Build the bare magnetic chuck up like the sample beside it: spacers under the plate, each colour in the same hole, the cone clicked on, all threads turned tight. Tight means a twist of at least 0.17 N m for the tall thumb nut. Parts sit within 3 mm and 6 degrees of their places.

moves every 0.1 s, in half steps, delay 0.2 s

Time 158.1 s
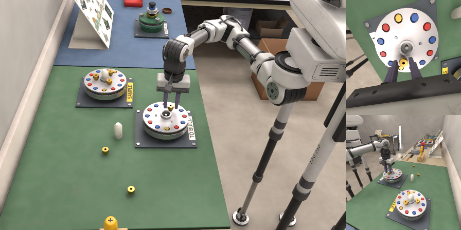C540 R512692492501600501401501488029e563647565

R500500500500386500500
R500498500500388500500e499510502
R500500500500388500500e503488499
R500500500500388500500e501490498
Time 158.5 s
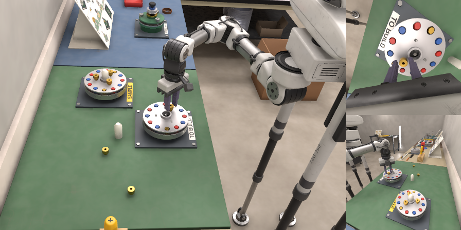C540 R512692492501600500441501419029e562648565

R500500500500386500500
R500500500500386500500e494528501
R500500500500388500500
R500500500500394500500e494522498
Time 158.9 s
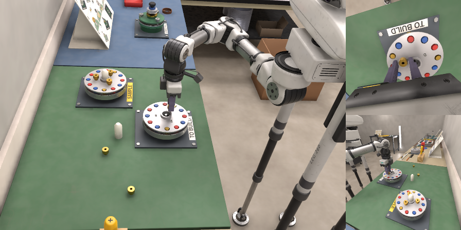C540 R512692492501600501518500402029e562649565

R500502500500432500500
R500500500500474500500
hold
R500500500500500500471
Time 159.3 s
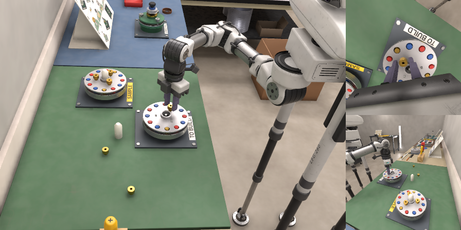C540 R512692492500600501571500429029e561653565

hold
hold
hold
hold
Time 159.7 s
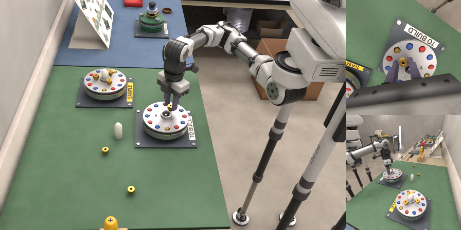C540 R512692492500600501571500430022e561653565

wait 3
R501500498500546500500
R500500500500592500500e504478501
R500500500500612500500
R500500500500612500500e507468500
